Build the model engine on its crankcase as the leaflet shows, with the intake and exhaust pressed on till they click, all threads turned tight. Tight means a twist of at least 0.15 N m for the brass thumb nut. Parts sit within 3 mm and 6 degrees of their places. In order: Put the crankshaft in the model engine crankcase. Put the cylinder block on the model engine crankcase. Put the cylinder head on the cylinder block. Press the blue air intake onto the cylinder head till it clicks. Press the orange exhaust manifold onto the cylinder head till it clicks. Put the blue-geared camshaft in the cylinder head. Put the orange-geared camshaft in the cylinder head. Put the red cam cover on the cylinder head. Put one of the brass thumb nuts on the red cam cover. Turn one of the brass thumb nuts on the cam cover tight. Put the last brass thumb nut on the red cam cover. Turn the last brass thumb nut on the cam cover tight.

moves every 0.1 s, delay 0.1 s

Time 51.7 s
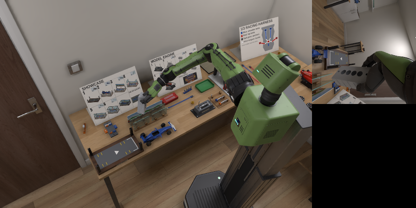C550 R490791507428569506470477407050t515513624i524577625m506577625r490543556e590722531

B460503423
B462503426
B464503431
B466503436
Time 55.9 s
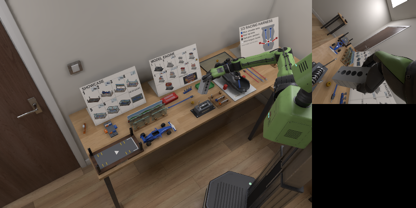C550 R593802556449583522418461458050t514513624i524577625m506577625r490543556e692732533

R505506490472513497500
R505505491472514497500
R505504491472514497500
R505503491473514498500t505540489i498479495m499481495
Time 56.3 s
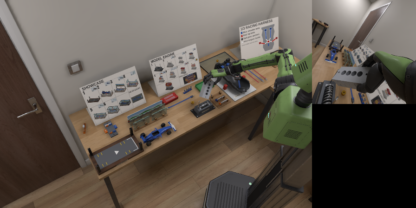C550 R596806550456589492411455499050t514513624i524577625m506577625r490543556e693734532

R504503492473514498500
R504503493473515497500
R503504493473515497500
R503503494473515497500
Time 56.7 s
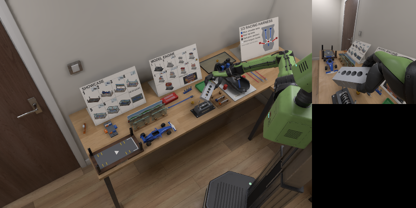C550 R597807546454582466413466536050t514513624i524577625m506577626r490543556e694735531

R503504495474515497500
R502504496474516497500
R501506496475518497500
R501509497478519497500
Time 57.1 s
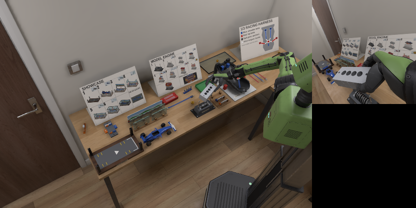C550 R598809543447567448424490564050t514513624i524577625m506577626r490543556e696737529

R502513497488518496500
R502516497498515494500
R502514497503510493500
R501510498505506494500
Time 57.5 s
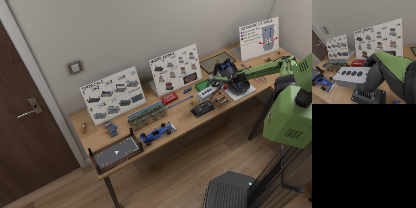C550 R599814542439564454443505582050t514513624i524577625m506577626r490543556e699741526

R500505499504503497500
hold
hold
hold
hold
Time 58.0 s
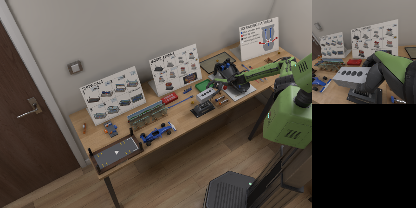C550 R599817542440569459446504584050t514513624i524577625m506577626r490543556e700743526

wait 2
R501501501498501503500
R501503501496501505500
R501502500497501504500
R500501500
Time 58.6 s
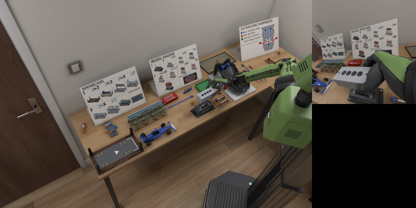C550 R599817542438566457446504584050t514513624i524577625m506577626r490543556e701745524

R499501500
R499502499501500501500
R500501499
R501500499500500500500
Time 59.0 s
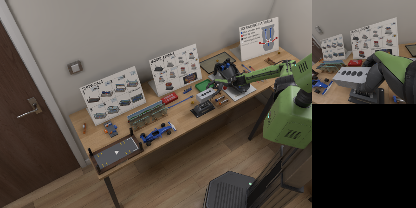C550 R599818542436564457447503585050t514513624i524577625m506577626r490543556e701747523

R501500500
R500500501
R499501501500500501500
hold
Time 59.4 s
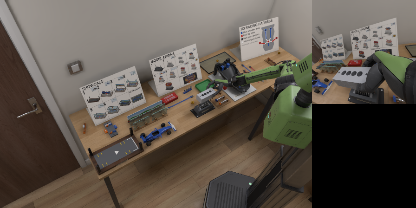C550 R600818542436564458447503585050t514513624i524577625m506577626r490543556e701747523

R499500499
R499500498500500500500
R500500498
R501500499
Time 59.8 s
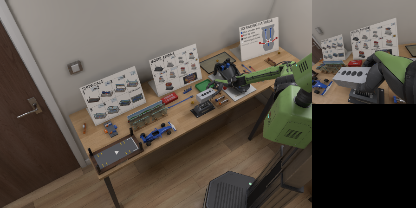C550 R599818542436564458447502585050t514513624i524577625m506577626r490543556e701748522

R501500501
R500501502
R499501500
R499500499501500501500
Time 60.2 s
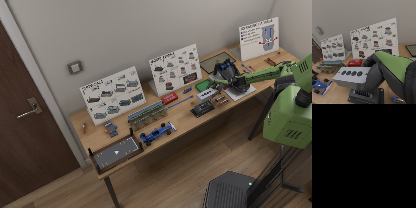C550 R600819542436564458447503585050t514513624i524577625m506577626r490543556e701748522

R499500499
R500501499
R501502499
hold
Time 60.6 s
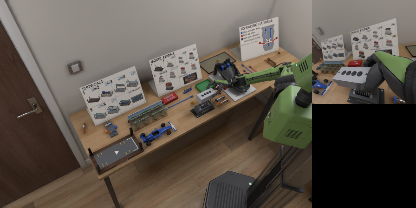C550 R599819542435564459447501585050t515513624i524577625m506577626r490543556e702750521

R500501500
hold
hold
hold
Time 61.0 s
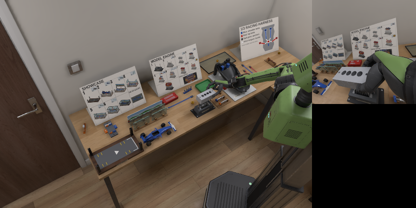C550 R600820542435564459447501585050t515513624i524577625m506577626r490543556e702750521

R499504500e500505501
R499512500e500512501
R500520500e500520500
R500525500e501526497
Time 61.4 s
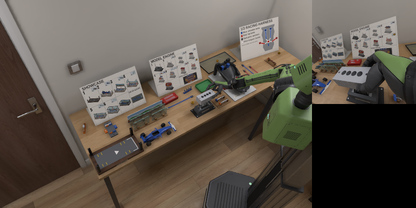C550 R600823542435564459447501585050t515513624i524577625m506577626r490543556e702753521

R499528500e501530494
R499526500e501528496
R499523500e500524499
R499521500e500520501
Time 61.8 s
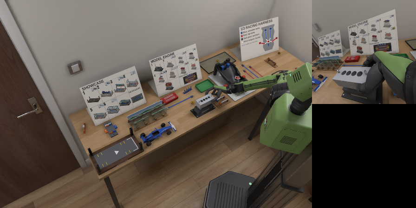C550 R600835542435564459448500585050t515513624i524577625m506577626r490543556e702765520

R499516500e499515505
R499508500e499508504
R499501500
hold
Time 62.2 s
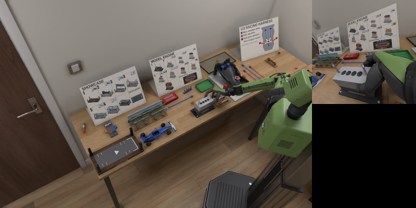C550 R599840542435564458447501585050t515512624i524577625m506577626r490543556e701771521

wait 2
Rt503525495i498487497m500488497
Rt500504500i500498500m500498500
Rt500499500i500501500m500501500
Rt500498500i500503500m500503500
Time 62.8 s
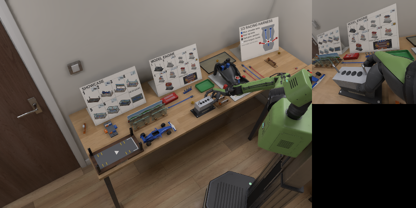C550 R599840542435564459447501585051t515511624i524577625m506577626r490543556e702771521

Rt500498500i500504500m500504500
Rt501495500i500506500m500506500r500499501
Rt501491500i500511500m500511500r500499505
Rt500494500i500508500m500509500r500499505
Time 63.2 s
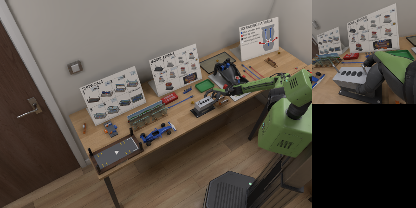C550 R599840542435564459447501585059t514508624i524582625m506582626r490543556e702771521

Ri500505500r500499505
Rt500501500r500499505
Rr500499504
Rr500499503
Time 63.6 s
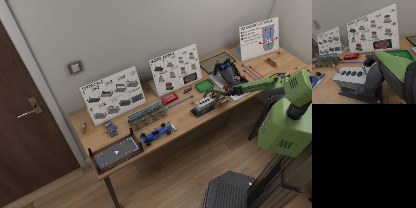C550 R599840542435564458447501585073t515502624i524590626m506591626r490541562e702771521

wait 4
R500501500
hold
hold
R499500500500500500500
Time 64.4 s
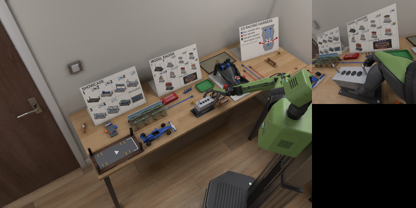C550 R600840542435564459447501585073t515503624i524590626m506591626r490540566e702771521

R499496500e500497500
R500490500e500489500
R501482499e500481501
R501475499e499475503
R500472499e499472504
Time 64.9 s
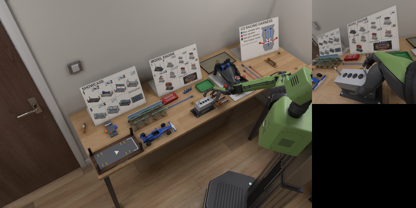C550 R599836542435564458447501585073t515503624i524590626m506591626r490540566e701767521

R500474499e499473503
R501476499e500476501
R501477499e500478500
R501479500e500480499
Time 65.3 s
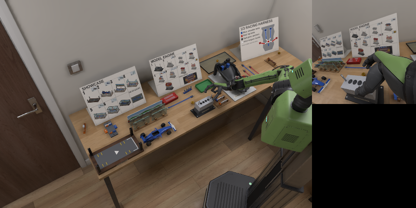C550 R599825542436564458447502585073t515503624i524590626m506591626r490540566e701755522

R501484500e502487495
Re501494496
hold
hold
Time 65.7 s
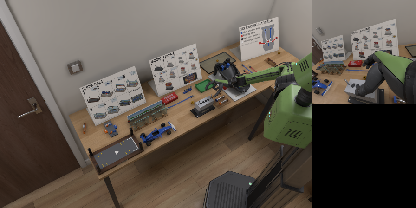C550 R600818542435564459447501585073t515503624i524590626m506591626r490540566e702749521

hold
hold
R495499501499505500500
R490500503498512499500
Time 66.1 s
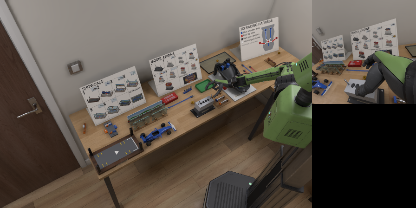C550 R599819542435564459447501585073t515503624i524590626m506591626r490540566e702749521

R486500504497517499500
R483499505496521499500
R483497504494524499500
R485495502493524499500
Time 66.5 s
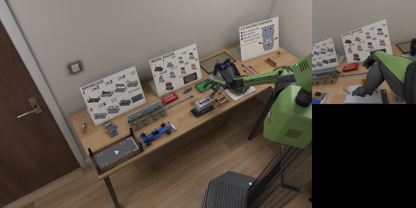C550 R594819545428563472469506595073t515503624i524590626m506591626r490540566e700756517

R487494499493524499500
R488494496492524499500
R491493493491523499500
R493491491490523499500
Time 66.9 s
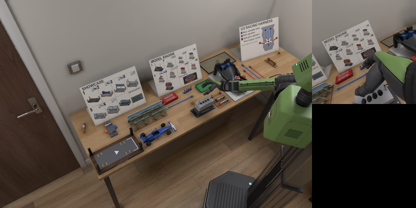C550 R588817545422562490500516599073t515503624i524590626m506591626r490540566e695768510

R496490488489522499500
R497489484489521498500
R499488481488521498500
R501488479488520498500
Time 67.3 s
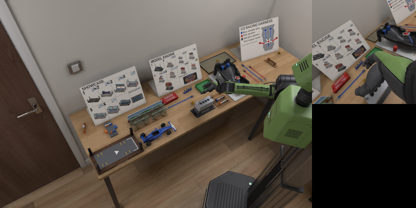C550 R586812540423563509537532587073t515503624i524590626m506591626r490540566e686777503

R502487477488518497500
R503487477489516497500
R502492485493510498500
R501498495
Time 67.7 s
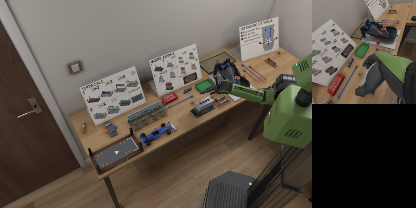C550 R587807532429568518558543569073t515503624i524590626m506591626r490540566e675785497

hold
hold
B501500500
B505500503
